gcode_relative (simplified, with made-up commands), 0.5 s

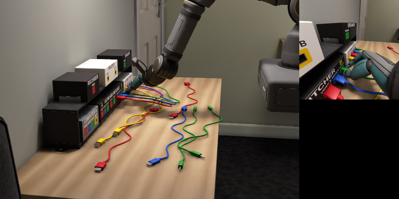R 602 -186 801, 74 -2 -67, 2 -100 4, 1, tips 11 31 104, 13 52 106, 5 37 53. Base. Camera 284 1149 1165, 17 -95 -28, -98 -17 -1

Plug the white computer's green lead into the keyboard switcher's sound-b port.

G91 G1 X0.0 Y0.3 Z0.1 A0.0 B0.0 C0.0 S5.1
M100 (thumb) 0.3 -2.4 0.0
M100 (index) 0.0 3.9 -0.1
